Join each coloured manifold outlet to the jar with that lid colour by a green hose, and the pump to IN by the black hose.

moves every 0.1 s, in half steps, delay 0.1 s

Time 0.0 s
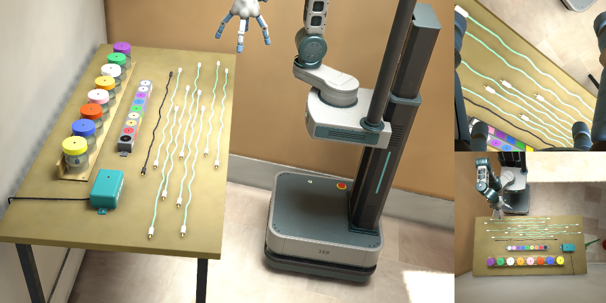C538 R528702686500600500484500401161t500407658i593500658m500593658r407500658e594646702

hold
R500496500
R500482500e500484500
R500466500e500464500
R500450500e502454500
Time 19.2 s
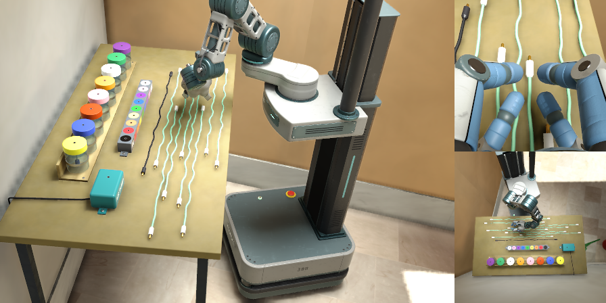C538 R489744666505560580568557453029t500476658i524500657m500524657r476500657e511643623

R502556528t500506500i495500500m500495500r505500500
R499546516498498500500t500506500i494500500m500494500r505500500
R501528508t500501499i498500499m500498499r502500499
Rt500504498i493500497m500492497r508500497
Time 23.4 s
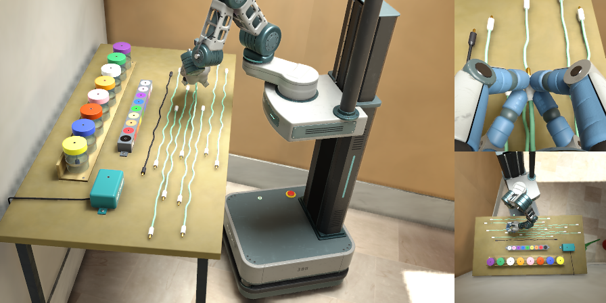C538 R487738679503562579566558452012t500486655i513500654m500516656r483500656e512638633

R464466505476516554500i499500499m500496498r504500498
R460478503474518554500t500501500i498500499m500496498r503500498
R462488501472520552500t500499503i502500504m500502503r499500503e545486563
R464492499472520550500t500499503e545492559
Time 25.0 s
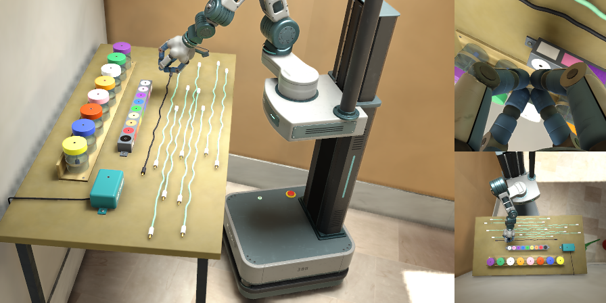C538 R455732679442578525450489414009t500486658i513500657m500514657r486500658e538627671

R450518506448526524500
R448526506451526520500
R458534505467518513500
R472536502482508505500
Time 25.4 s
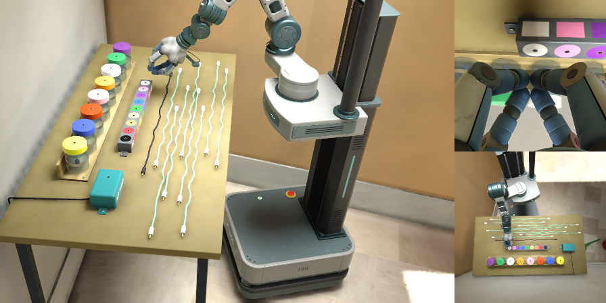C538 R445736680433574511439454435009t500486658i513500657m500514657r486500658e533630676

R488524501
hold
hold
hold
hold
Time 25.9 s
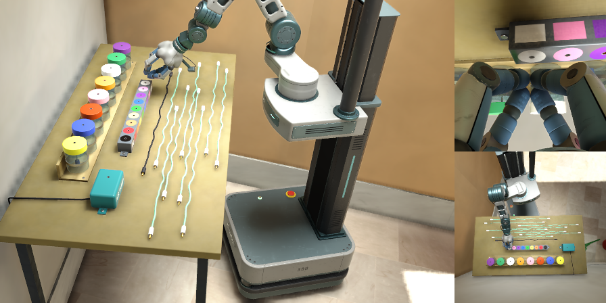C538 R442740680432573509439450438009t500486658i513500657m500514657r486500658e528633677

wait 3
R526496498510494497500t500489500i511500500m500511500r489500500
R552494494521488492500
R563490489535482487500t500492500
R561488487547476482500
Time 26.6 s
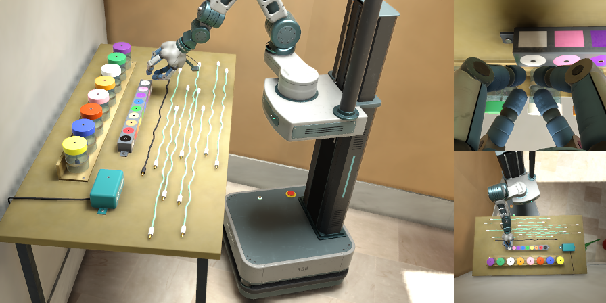C538 R447739680434574511440456433024t500478658i521500658m500521657r479500658e531632675

R555488488552472476500
R551488488552472472500
R547488488550472470500e520498472
R543488487548472468500
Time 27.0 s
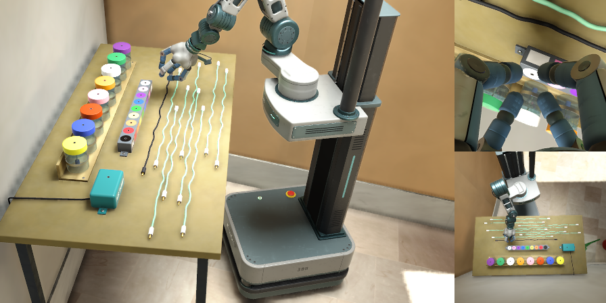C538 R460737677442578525451492413030t500476658i524500658m500525657r475500658e536628669

R541486487547472466500
R535484483545472462500
R532486479545474460500
R532484479543474458500
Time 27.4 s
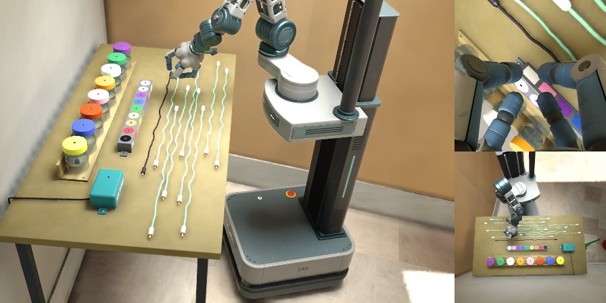C538 R468734675455580540473530409030t500475658i524500658m500525657r475500658e538627664

R530484478541476455500
R530486476538476453500
R530488474536478451500
R530488472534478449500
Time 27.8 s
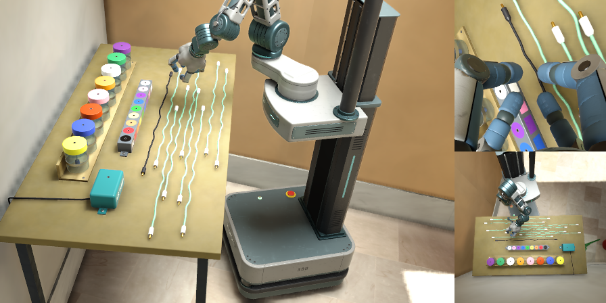C538 R475731671470578556503559419030t500475658i524500658m500525657r475500658e533628655

R532490469532480447500
R534496469530480447500
R536510473528482446500
R536524479526484446500
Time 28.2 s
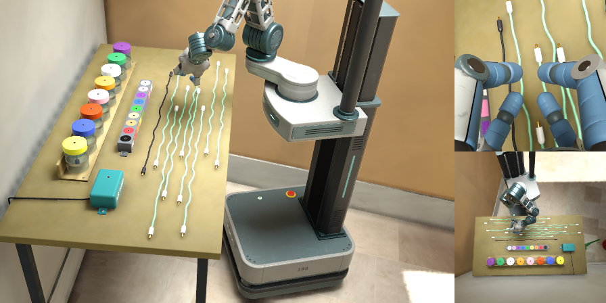C538 R482729665488571569539567437030t500475658i524500658m500525657r475500658e526631642

R528538494520488454500
R517542509515490465500
R507530511508496479500
hold
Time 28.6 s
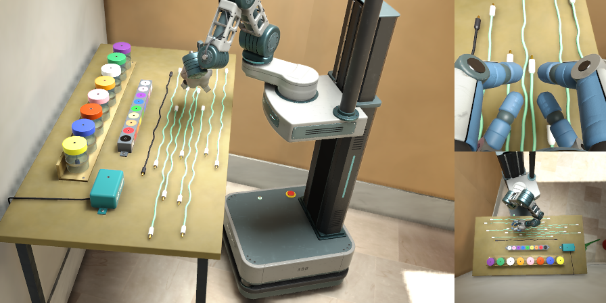C538 R489735664503561579566558452030t500476658i524500658m500525657r475500658e517638628

hold
hold
R497514510
R495526518
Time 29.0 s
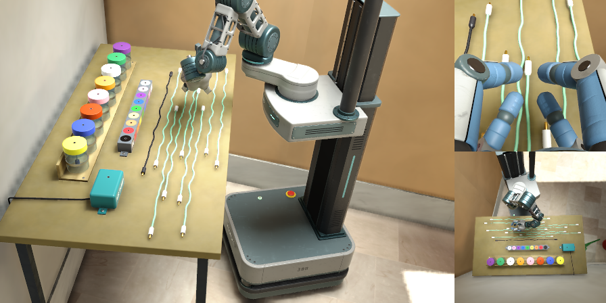C538 R489736664505560580568557453030t500475658i524500658m500525657r475500658e515639627

R496532522500502500500
R495528518500504500500
R497518508
hold
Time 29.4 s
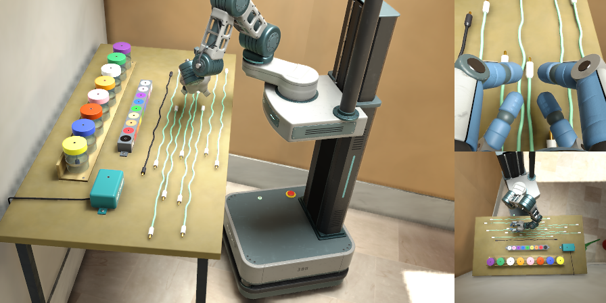C538 R488742668507560580567557452030t500475658i524500658m500525657r475500658e511643627

hold
hold
hold
R501516510t500511500i489500500m500489500r511500500e501512508
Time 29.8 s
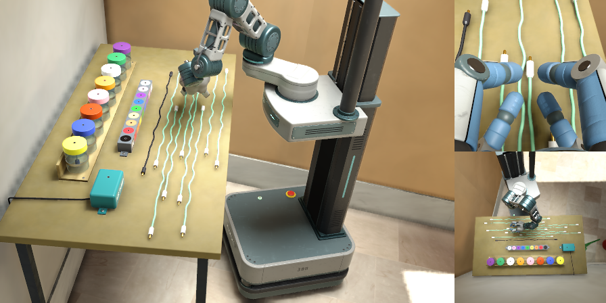C538 R488743668507560580567557452030t500475658i524500658m500525657r475500658e511643627

R504534520t500503499i496500499m500496499r505500498e492522505
R504548528t500504500i496500500m500497500r505500500
R504550524t500505500i495500500m500495500r505500500
R501542518498500500500t500504500i496500500m500496500r504500500
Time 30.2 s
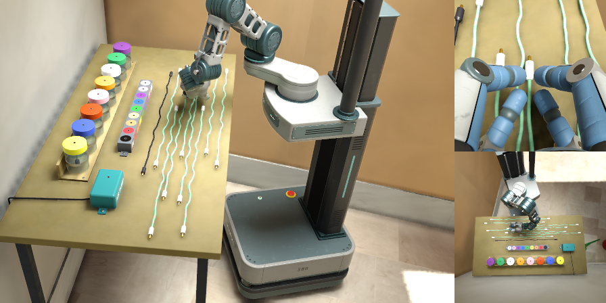C538 R488750672507560580567557452019t500481658i519500657m500519657r482500657e509647627

R501530510t500504500i496500500m500495500r504500500
R500516504t500503499i496500498m500496498r505500498
Rt500501500i499500500m500501500r501500500
Rm500500501
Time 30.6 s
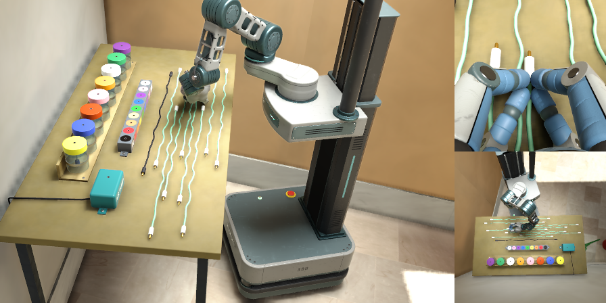C538 R489756674507560579567556451008t500487657i513500657m500514657r487500657e506652626

Rm500500501
hold
Rt500494500i506500500m500505500r493500500
Rt500489500i511500500m500511500r489500500
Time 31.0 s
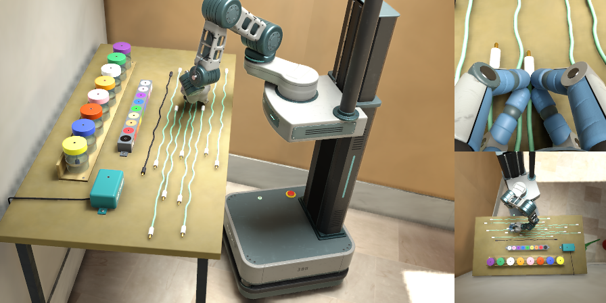C538 R489756674507561579567556451009t500486657i514500657m500514657r486500657e506652626

R500498500m500510500r489500500
R498496502i506500500m500506500r490500501
R499494508m500504500r490500501
R502492528r492500502
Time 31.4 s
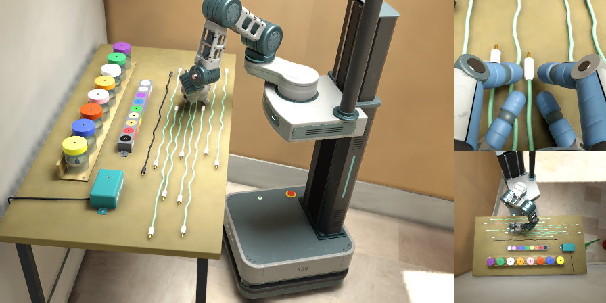C538 R489755675507561579567556451029t500476657i524500657m500524657r478500656e506651627

R504494546m500501500r493500502
R503504542
R502514522r498500501
Rr499500501
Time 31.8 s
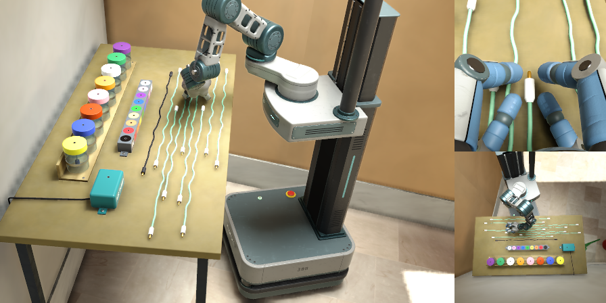C538 R489755682506561579567556451031t500475657i525500657m500525657r473500657e506650631

hold
hold
R502510504502498498500t500511500i489500500m500490501r508500502
R500512506502496498500r509500501
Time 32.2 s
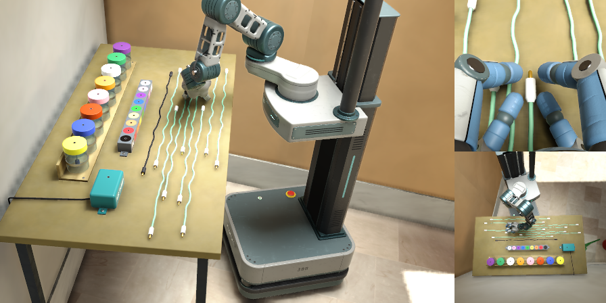C538 R489755682506561579566557451028t500476657i524500657m500523657r476500656e505650631

Rt500505500i495500500m500496501r509500501
Rt500501499i498500499m500498499r501500500
Rt500504498i494500497m500492496r506500497
R502508504t500506498i491500497m500490496r508500496
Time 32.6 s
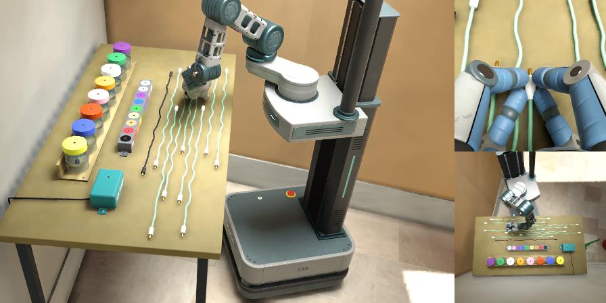C538 R489756682504561579567557453014t500485657i516500657m500518658r482500658e505651630

Rt500505498i493500497m500490496
hold
hold
R502486504
R500464504
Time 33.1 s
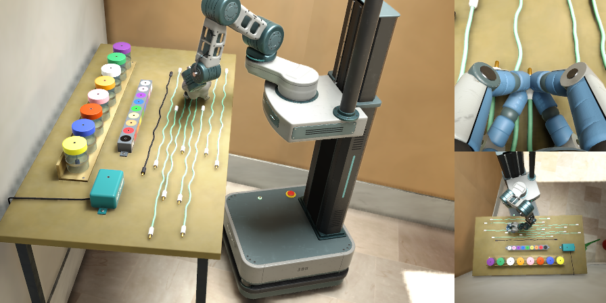C538 R489756682504561579567557453009t500489656i511500655m500517658r482500657e505651630

R492440503
R488432499
R490452497
hold
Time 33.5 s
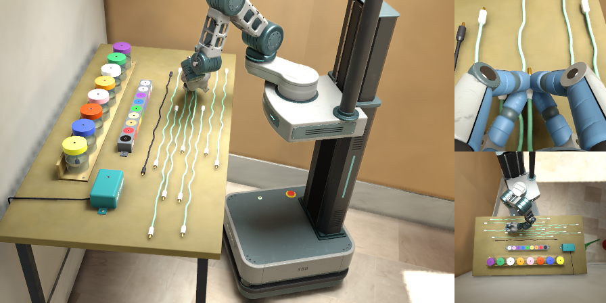C538 R488746682505561579567556452009t500489656i511500655m500517658r482500658e509643635

Rt500500501i501500500m500494497r505500497
hold
hold
Rt500502499i497500499m500492497r508500497
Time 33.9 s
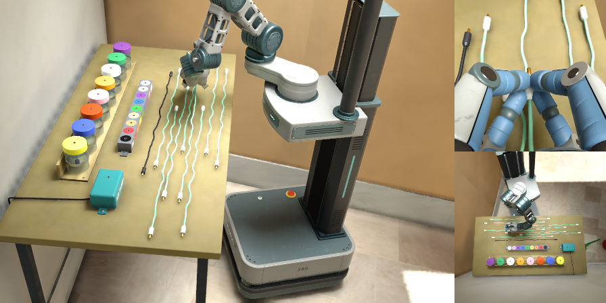C538 R487743682505561579568557453010t500488657i512500656m500517658r481500658e510642635

Rt500502498i496500498m500491496r509500496
R506508502t500502498i496500498e504508504
R522526500500504500500t500499500i499500500m500495498r506500498
R532546501500508500500
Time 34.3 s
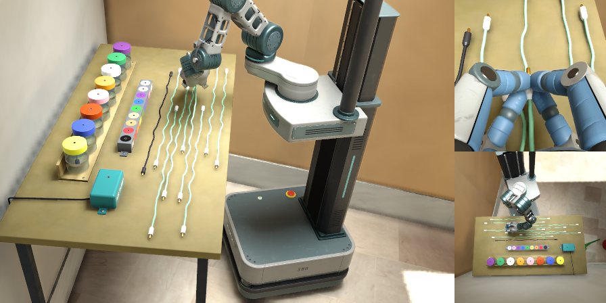C538 R487744682505560580568557453009t500489656i511500655m500516658r481500657e510643635

R528556500500508498500
R518548501t500502500i498500499m500493497r508500497
R510526501498504500500t500503499i496500498m500491496r509500496
hold
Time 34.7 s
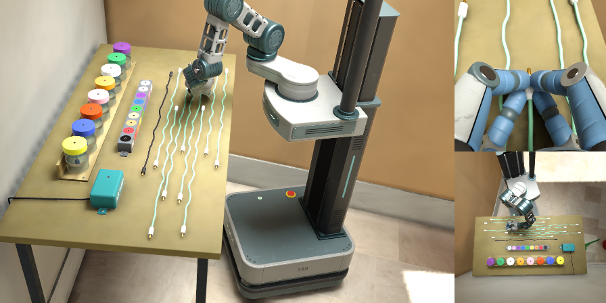C538 R493754682509560580566556450010t500488656i512500656m500517658r481500658e507649632

Rt500500499i499500500m500494498r506500498
Rm500495497r506500497
hold
Rt500500501i501500499m500495497r505500497
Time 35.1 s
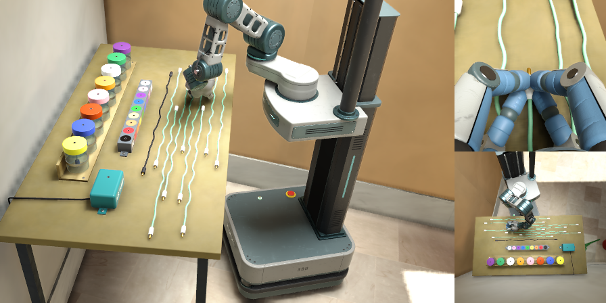C538 R493755682510561579565556449010t500488656i512500656m500517658r481500658e507650632

Rt500495501i505500500m500500498r501500498
R500498500t500490501i510500501m500505499r496500499
Rt500489501i511500502m500507500r495500500
R500502500m500507500r495500500
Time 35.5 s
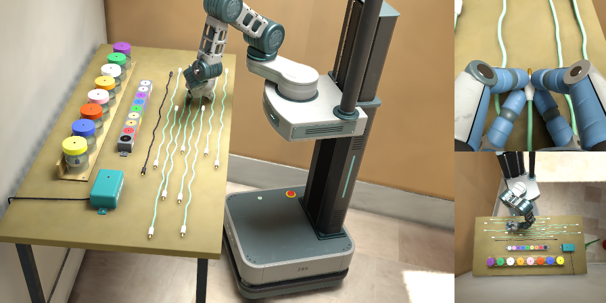C538 R493755682510561579565556449017t500483657i516500656m500519657r480500657e507650632

R500508500m500504501
R500510498i502500500r499500500
hold
R498506500r499500501
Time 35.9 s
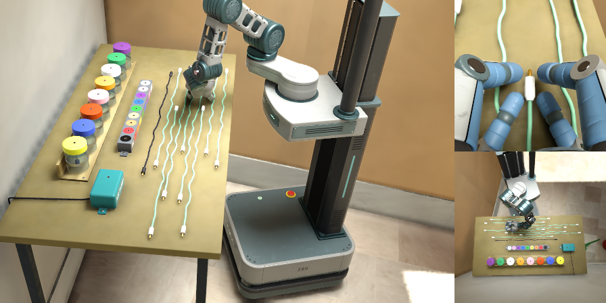C538 R493755682510560579565556449029t500476658i524500658m500523657r476500657e506650631

hold
Rm500503501r497500502
Rm500504501
R500498506m500505501r496500502
R501494512r495500502
R501498512m500505502
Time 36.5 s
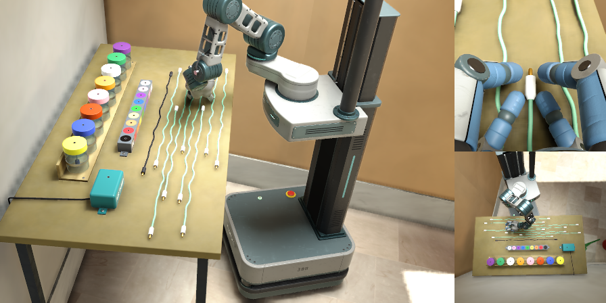C538 R493755682509561579565556449029t500476658i524500657m500523657r477500657e506650632

R500506506502498500500m500501501
R500510500
R500508500m500500501r498500500
Rm500502501
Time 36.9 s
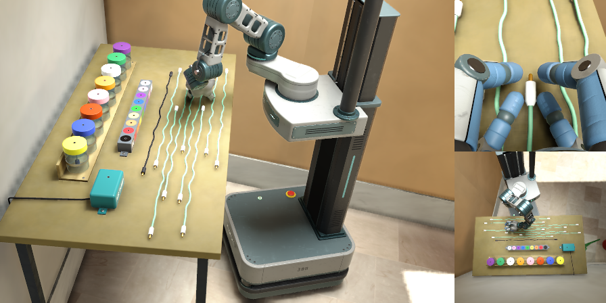C538 R493755684509560579565557450029t500476658i524500657m500524657r476500657e506650632

Rr496500501
hold
R500506500t500511500i490500500m500492501r508500501
R500508500t500503499i496500499m500498500r501500500
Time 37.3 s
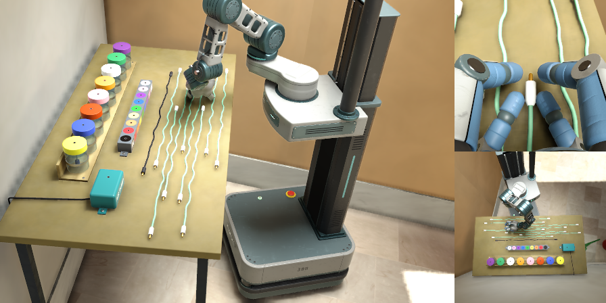C538 R493755684509560579565557450028t500476658i524500657m500522657r477500657e506650632

R500510502t500506497i491500496m500492497r507500497
Rt500507497i490500496m500489496r510500496
R500504502t500507498i491500497m500490496
R502498502
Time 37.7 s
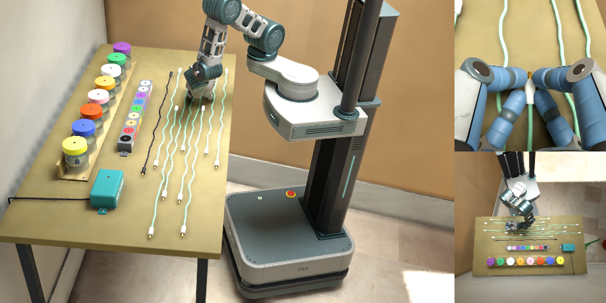C538 R493756684509560579565557450015t500484655i515500655m500518656r481500656e506651632

R502490502
R502476502m500490496
R496456500r510500496
R488438499
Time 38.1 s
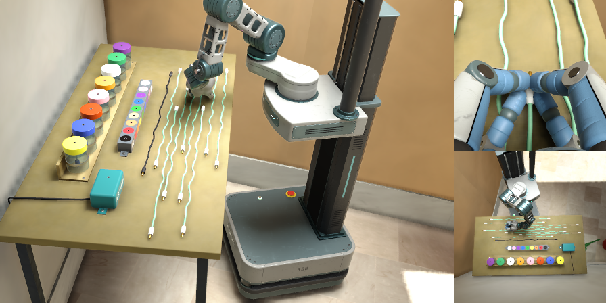C538 R494754684509560579565556450011t500488655i511500654m500517657r481500657e507649633

R488440499
R494466498t500499501i501500501m500493497r507500497
R498490500t500498501i503500501m500496498r505500498
Ri501500500m500494497r506500497
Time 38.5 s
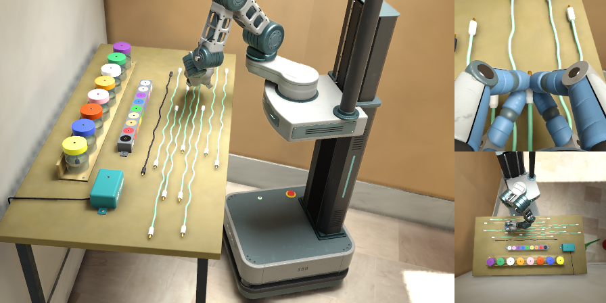C538 R492743684509561579565556449011t500487655i511500654m500517657r481500657e511641637

Rt500502499i497500498m500490495r510500495
hold
hold
hold
Rt500498501i503500502m500496498r505500498
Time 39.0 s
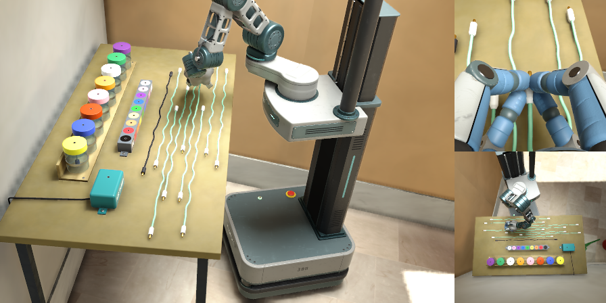C538 R492743684509560579566556450011t500487655i511500654m500517657r481500657e511642636

hold
Rm500495498
Rt500502498i496500498m500490495r510500495
Rt500503498
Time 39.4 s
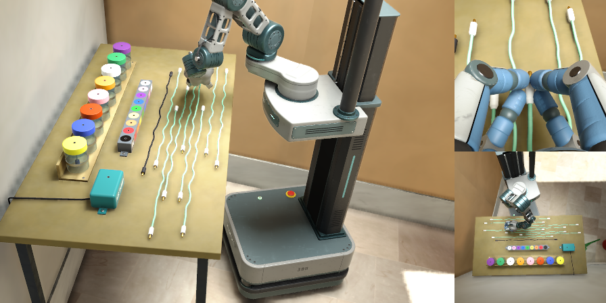C538 R492743684509560579566556450013t500486656i513500655m500518657r481500657e511642636

Rt500502499
Ri499500499m500492496r509500496
Rt500498501i503500501m500496498r505500498
Rt500498501
Rm500495498
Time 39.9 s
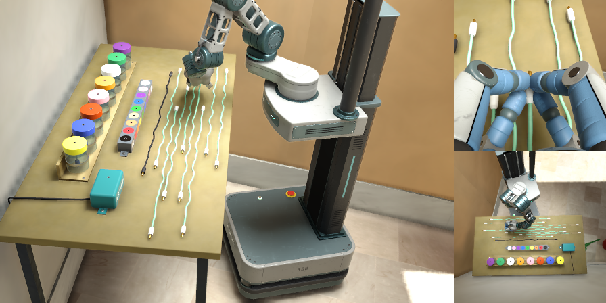C538 R492743684509560579566556450012t500487655i512500654m500517657r481500657e511642636

Rt500502499i496500499m500490496r510500496
Rt500503499
Ri496500498
Rt500501500i499500499m500492496r509500496
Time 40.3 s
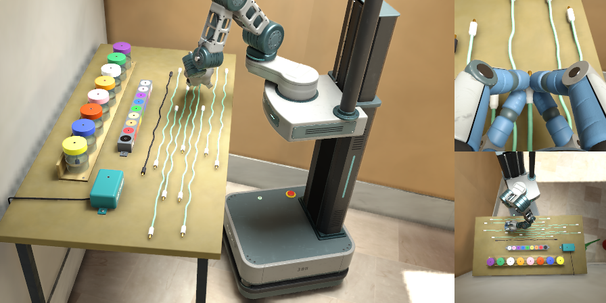C538 R492743684509560579566556450011t500487655i511500654m500517657r481500657e511642636

Rt500498501i503500501m500496498r505500498
hold
Rm500495498
Rt500502498i496500498m500490495r510500495
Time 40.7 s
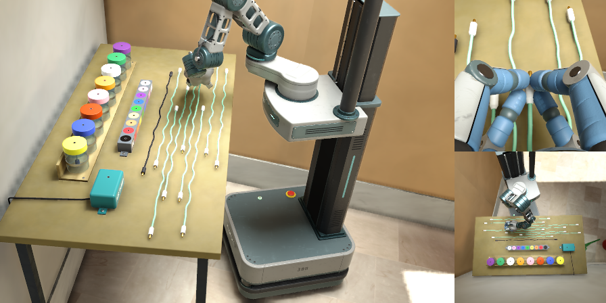C538 R492743684509560579565556450013t500486656i513500655m500518657r481500658e511642636

hold
Rt500502499
Ri499500499m500492496r509500496
R498494500t500498502i503500502m500496499r505500498
R494474498498502502500
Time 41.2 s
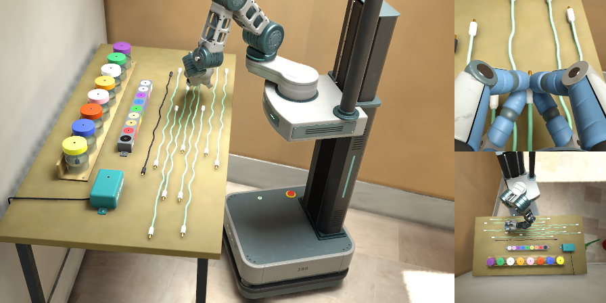C538 R492743684509560579565556450011t500487655i511500654m500517657r481500657e511642636

R488456499495504512500i502500501m500495498
R474452498487506533500t500502498i496500498m500490495r510500495
R464458499480510552500t500503498e563456565
R458472497475516560500e561466567
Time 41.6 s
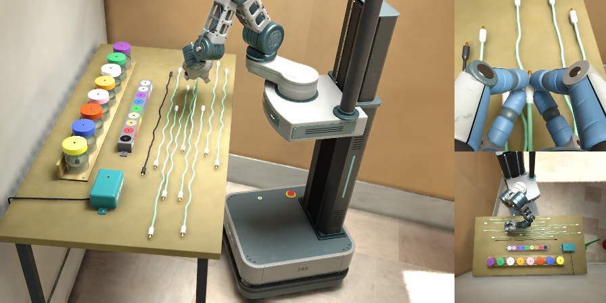C538 R489736683504564576558561446012t500486656i513500655m500517657r481500658e517635642

R456484495473518558500t500501500i499500499m500492496r509500496e551474558
R455492493470518557500t500498501i503500501m500496498r504500498e546482555
R459494493468520557500e544484549
R462494497464522555500m500495498r505500498
